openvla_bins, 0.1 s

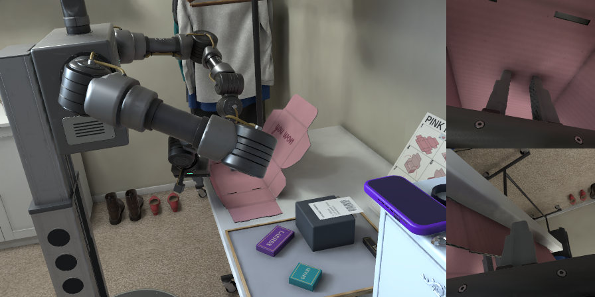R -74 102 1313, 20 48 86, -98 5 20, 0. L 49 63 1437, 14 98 13, 98 -16 15, 26. Base. Camera 1491, -8 -91 -41

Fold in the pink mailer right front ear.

130 133 119 120 120 125 0 128 128 128 128 128 128 60 128 128 128
